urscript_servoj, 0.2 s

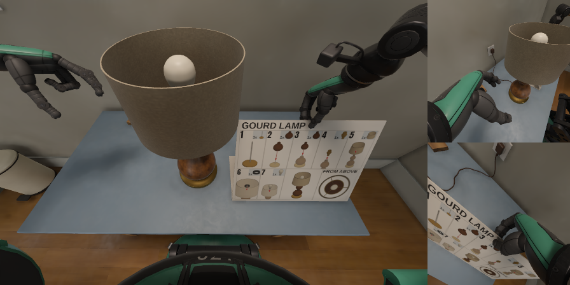R joints 93 76 -75 121 84 -86 39, 428 -274 260, -35 -4 -94, 93 9 -35, 4, tips 16 40 124, 23 59 125, 7 58 125, -11 43 56, -22 41 51. L joints 127 91 -106 104 134 -76 -9, 407 306 352, -33 -47 -82, -82 57 0, 79, tips 15 0 125, 24 -93 126, 6 -93 125, -10 -40 66, -21 -39 59. Torso joints 228. Base. Head 0 45. Camera 141 0 550, 60 0 -80, 0 -100 0
servoj([1.6261, 1.3285, -1.3096, 2.1060, 1.4605, -1.5094, 0.6752]) # right
rq_move(246) # right
set_thumb([0.016, 0.040, 0.124]) # right
set_index([0.023, 0.059, 0.125]) # right
set_middle([0.007, 0.058, 0.125]) # right
set_ring([-0.011, 0.043, 0.056]) # right
set_little([-0.022, 0.041, 0.051]) # right
servoj([2.2225, 1.5921, -1.8502, 1.8218, 2.3445, -1.3269, -0.1638]) # left
rq_move(46) # left
set_thumb([0.015, 0.000, 0.125]) # left
set_index([0.024, -0.093, 0.126]) # left
set_middle([0.006, -0.093, 0.125]) # left
set_ring([-0.010, -0.040, 0.066]) # left
set_little([-0.021, -0.039, 0.059]) # left
set_torso([0.228])
set_base([0.000, 0.000, 0.0000])
set_head([0.0013, 0.7846])

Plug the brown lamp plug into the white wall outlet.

servoj([1.7205, 1.2826, -1.3465, 2.0401, 1.4983, -1.5476, 0.6534]) # right
rq_move(179) # right
set_thumb([0.015, 0.024, 0.125]) # right
set_index([0.023, 0.073, 0.126]) # right
set_middle([0.007, 0.071, 0.125]) # right
set_ring([-0.010, 0.040, 0.060]) # right
set_little([-0.021, 0.040, 0.054]) # right
rq_move(47) # left
set_little([-0.022, -0.039, 0.059]) # left
set_base([0.000, 0.000, 0.0001])
